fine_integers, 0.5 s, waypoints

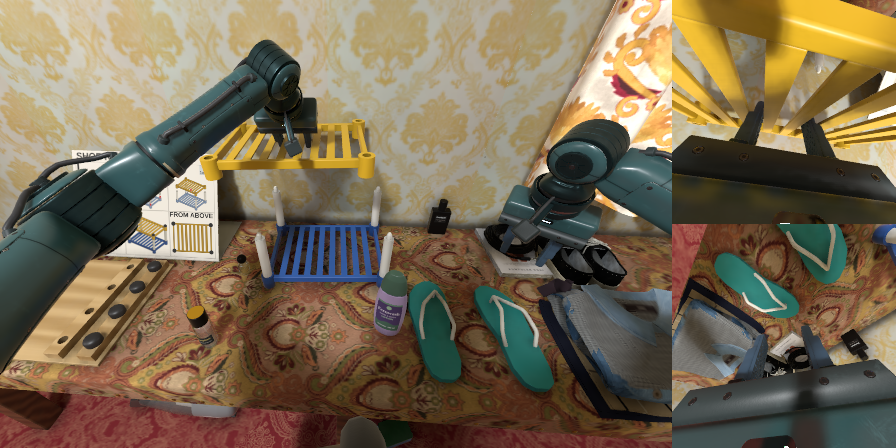R 496 -297 232, 22 -14 -97, 56 83 1, 46. L 696 143 345, 66 6 -75, -8 100 0, 48. Base. Camera 116 7 562, 79 6 -60, 8 -100 0
49639,-29714,23198,8460,27644,-1006,4583,69570,14329,34511,-1033,24101,367,4766,0,0,0

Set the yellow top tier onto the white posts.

49639,-29733,23181,8479,27614,-995,4583,69537,14355,34592,-1036,24090,363,3769,56,-5534,19
